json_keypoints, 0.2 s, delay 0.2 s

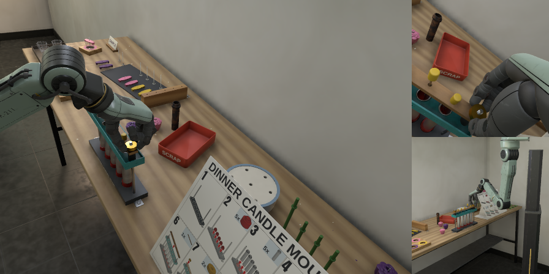R 454 -303 205, 0 0 -100, 92 -39 0, 19, tips 17 36 148, 32 73 150, 8 75 149, -13 49 74. Base. Camera 41 -715 689, 71 35 -61, 52 -85 11
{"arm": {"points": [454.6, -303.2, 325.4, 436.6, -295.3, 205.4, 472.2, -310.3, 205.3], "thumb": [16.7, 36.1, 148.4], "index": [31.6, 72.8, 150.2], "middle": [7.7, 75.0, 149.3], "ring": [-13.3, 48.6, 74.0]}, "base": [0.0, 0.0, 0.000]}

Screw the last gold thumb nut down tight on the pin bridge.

{"arm": {"points": [454.7, -303.7, 325.0, 447.8, -294.8, 205.0, 462.3, -313.3, 205.0], "thumb": [23.8, 59.2, 141.3], "index": [29.1, 61.6, 146.5], "middle": [7.6, 65.0, 145.3], "ring": [-13.3, 49.9, 69.2]}}
